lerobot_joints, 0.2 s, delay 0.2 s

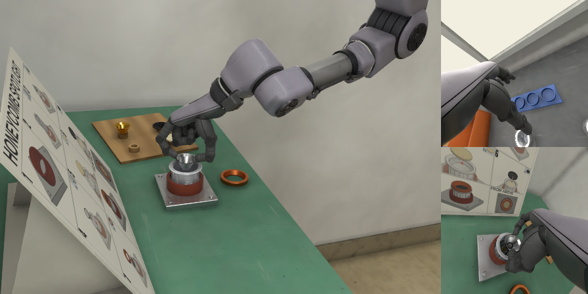R joints -27 8 106 -27 -57 70, 307 -384 69, 7 3 -100, 61 -79 2, 20, tips 15 22 108, 23 69 109, 5 45 64, -12 43 57, -28 40 52. L joints 24 24 90 24 -76 0, 593 425 256, 0 0 -100, -100 0 0, 96, tips 15 12 123, 26 -105 124, 5 -106 125, -16 -106 122, -40 -102 103. Torso joints 588. Base. Camera 656 225 437, -52 -74 -43, -83 55 6
{"right_j1.pos": -27.0, "right_j2.pos": 8.3, "right_j3.pos": 106.3, "right_j4.pos": -26.7, "right_j5.pos": -57.1, "right_j6.pos": 69.6, "right_grip.pos": 21, "right_thumb_x.pos": 15.2, "right_thumb_y.pos": 22.4, "right_thumb_z.pos": 108.2, "right_index_x.pos": 23.0, "right_index_y.pos": 69.5, "right_index_z.pos": 109.2, "right_middle_x.pos": 5.0, "right_middle_y.pos": 45.2, "right_middle_z.pos": 64.3, "right_ring_x.pos": -11.8, "right_ring_y.pos": 43.0, "right_ring_z.pos": 57.2, "right_little_x.pos": -27.8, "right_little_y.pos": 40.3, "right_little_z.pos": 52.0, "left_j1.pos": 23.6, "left_j2.pos": 24.1, "left_j3.pos": 89.5, "left_j4.pos": 24.2, "left_j5.pos": -76.2, "left_j6.pos": -0.2, "left_grip.pos": 100, "left_thumb_x.pos": 15.0, "left_thumb_y.pos": 12.0, "left_thumb_z.pos": 123.1, "left_index_x.pos": 25.9, "left_index_y.pos": -105.4, "left_index_z.pos": 124.4, "left_middle_x.pos": 5.0, "left_middle_y.pos": -106.2, "left_middle_z.pos": 125.3, "left_ring_x.pos": -16.1, "left_ring_y.pos": -106.3, "left_ring_z.pos": 121.7, "left_little_x.pos": -39.7, "left_little_y.pos": -102.0, "left_little_z.pos": 103.2, "t1.pos": 587.9, "forward.pos": 0.0, "left.pos": 0.0, "turn_left.pos": 0.0}

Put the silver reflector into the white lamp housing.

{"right_j1.pos": -26.6, "right_j2.pos": 7.4, "right_j3.pos": 103.1, "right_j4.pos": -29.6, "right_j5.pos": -54.2, "right_j6.pos": 71.6, "right_grip.pos": 5, "right_thumb_x.pos": 15.5, "right_thumb_y.pos": 25.9, "right_thumb_z.pos": 107.1, "right_index_x.pos": 23.0, "right_index_y.pos": 65.4, "right_index_z.pos": 107.8, "right_middle_x.pos": 5.0, "right_middle_y.pos": 44.4, "right_middle_z.pos": 65.1, "right_ring_x.pos": -11.5, "right_ring_y.pos": 42.2, "right_ring_z.pos": 57.9, "right_little_x.pos": -27.4, "right_little_y.pos": 39.6, "right_little_z.pos": 52.7, "left_j1.pos": 23.6, "left_j2.pos": 24.2, "left_j3.pos": 89.6, "left_j4.pos": 24.2, "left_j5.pos": -76.2, "left_j6.pos": -0.2, "left_grip.pos": 100, "left_thumb_x.pos": 15.0, "left_thumb_y.pos": 12.0, "left_thumb_z.pos": 123.1, "left_index_x.pos": 25.9, "left_index_y.pos": -105.4, "left_index_z.pos": 124.4, "left_middle_x.pos": 5.0, "left_middle_y.pos": -106.2, "left_middle_z.pos": 125.3, "left_ring_x.pos": -16.1, "left_ring_y.pos": -106.3, "left_ring_z.pos": 121.7, "left_little_x.pos": -39.7, "left_little_y.pos": -102.0, "left_little_z.pos": 103.2, "t1.pos": 587.9, "forward.pos": 0.0, "left.pos": 0.2, "turn_left.pos": 0.0}
